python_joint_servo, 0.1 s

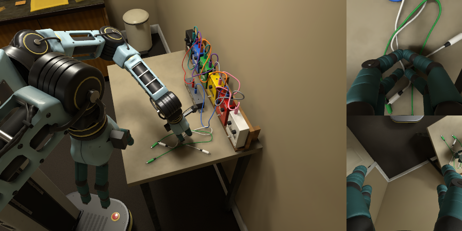R joints 123 21 -92 92 121 -98 -18, 411 -31 445, 0 0 -100, 0 100 0, 112, tips 19 -66 131, 19 66 131, -19 66 131, -19 -66 131. L joints 41 59 -67 97 -131 72 -6, 474 342 39, 18 17 -97, 68 -73 0, 0, tips 19 4 132, 19 -7 133, -19 -8 133, -19 8 133. Torso joints 757. Base. Camera 601 -224 888, -17 60 -78, 97 23 -4
right.servo_j([2.143, 0.371, -1.611, 1.606, 2.111, -1.716, -0.307])
right.gripper.move(0.112)
right.move_thumb(0.019, -0.066, 0.131)
right.move_index(0.019, 0.066, 0.131)
right.move_middle(-0.019, 0.066, 0.131)
right.move_ring(-0.019, -0.066, 0.131)
left.servo_j([0.719, 1.034, -1.164, 1.701, -2.290, 1.248, -0.099])
left.gripper.move(0.000)
left.move_thumb(0.019, 0.004, 0.132)
left.move_index(0.019, -0.007, 0.133)
left.move_middle(-0.019, -0.008, 0.133)
left.move_ring(-0.019, 0.008, 0.133)
torso.move(0.757)
base.move(0.000, 0.000, 0.000)

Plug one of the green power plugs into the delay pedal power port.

left.servo_j([0.719, 1.022, -1.164, 1.647, -2.282, 1.220, -0.134])
left.move_thumb(0.019, -0.007, 0.127)
left.move_index(0.019, 0.011, 0.124)
left.move_middle(-0.019, 0.012, 0.124)
left.move_ring(-0.019, -0.011, 0.124)
